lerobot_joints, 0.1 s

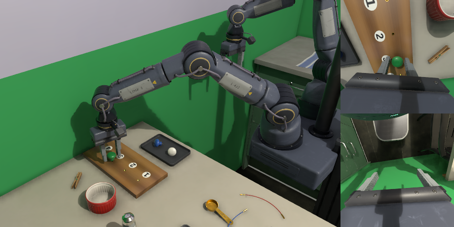R joints -53 33 -11 91 -9 71 47, 373 58 204, 0 0 -100, 0 100 0, 110. L joints 45 43 -11 54 -6 67 -61, 412 661 44, 0 0 -100, 20 98 0, 41. Torso joints 542. Camera -351 1087 727, 63 -58 -52, -68 -73 -1
{"right_j1.pos": -53.3, "right_j2.pos": 33.1, "right_j3.pos": -11.2, "right_j4.pos": 90.6, "right_j5.pos": -8.9, "right_j6.pos": 71.0, "right_j7.pos": 47.0, "right_grip.pos": 100, "left_j1.pos": 44.6, "left_j2.pos": 43.1, "left_j3.pos": -10.5, "left_j4.pos": 54.2, "left_j5.pos": -5.8, "left_j6.pos": 67.3, "left_j7.pos": -61.1, "left_grip.pos": 37, "t1.pos": 541.6}

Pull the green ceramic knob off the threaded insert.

{"right_j1.pos": -53.3, "right_j2.pos": 33.1, "right_j3.pos": -11.2, "right_j4.pos": 90.6, "right_j5.pos": -8.9, "right_j6.pos": 71.0, "right_j7.pos": 47.0, "right_grip.pos": 100, "left_j1.pos": 47.5, "left_j2.pos": 42.9, "left_j3.pos": -4.3, "left_j4.pos": 54.1, "left_j5.pos": -10.7, "left_j6.pos": 67.7, "left_j7.pos": -90.7, "left_grip.pos": 37, "t1.pos": 541.6}
